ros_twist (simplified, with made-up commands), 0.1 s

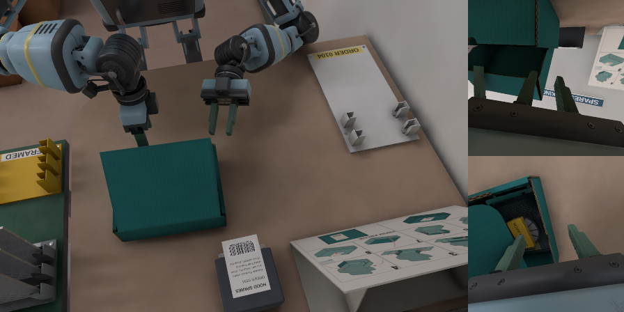R 547 -64 132, 17 -1 -99, -98 9 -17, 71. L 568 107 133, 92 -35 -20, 38 91 18, 30. Base. Camera 1015 36 799, -48 11 -87, 23 97 0

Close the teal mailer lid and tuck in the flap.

right_twist: {linear: {x: -0.004, y: 0.006, z: 0.008}, angular: {x: 0.00, y: 0.00, z: 0.00}}
right_gripper: {position: 0.072}
left_twist: {linear: {x: 0.000, y: -0.010, z: -0.005}, angular: {x: 0.00, y: 0.00, z: 0.00}}
left_gripper: {position: 0.030}
cmd_vel: {linear: {x: 0.000, y: 0.000}, angular: {z: 0.00}}
